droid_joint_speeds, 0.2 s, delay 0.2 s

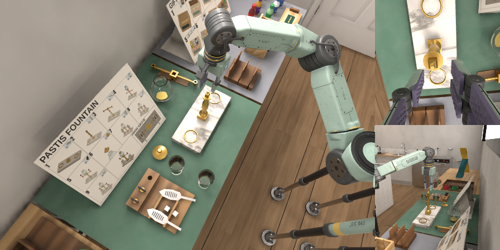R joints 56 112 -72 82 -69 109 -43, 737 -101 250, 0 0 -100, 97 -25 0, 34. Torso joints 618. Base. Camera 665 407 961, 11 -42 -90, -94 -34 4

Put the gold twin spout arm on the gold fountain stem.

[-0.11, -0.02, -0.23, -0.37, -0.09, -0.03, 0.41, 0.52, 0.000, 0.000, 0.000, 0.00]
